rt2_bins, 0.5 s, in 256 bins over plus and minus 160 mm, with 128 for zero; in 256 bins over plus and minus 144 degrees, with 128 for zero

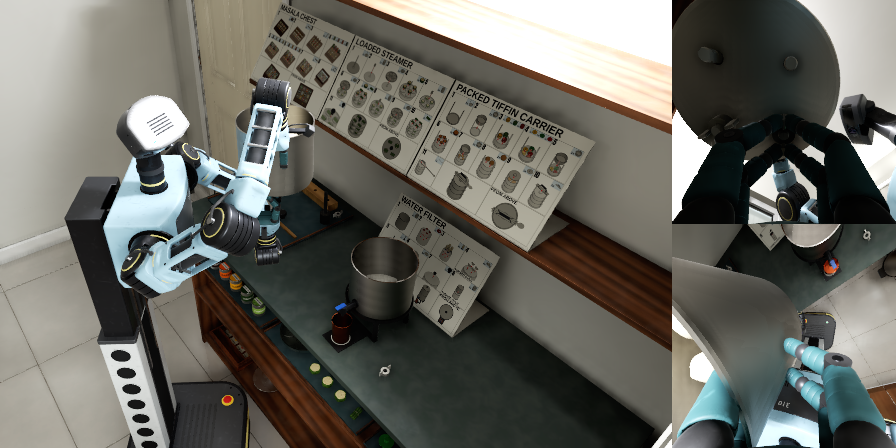R 365 -8 610, 0 30 -95, 0 -95 -30, 0, tips 18 -7 129, 19 7 131, -19 8 131, -19 -5 130. L 327 49 480, 0 1 100, -100 4 0, 0, tips 18 7 131, 19 -7 131, -19 -8 130, -19 7 130. Base. Camera 398 -1142 1317, 9 78 -62, 100 -7 5

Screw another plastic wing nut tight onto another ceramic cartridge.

0 128 128 128 128 128 128 255 128 128 128 128 128 128 128 128 128 128 128 128 128 128 128 128 127 78 255 128 128 128 128 128 128 128 128 128 128 128 128 128 128 128
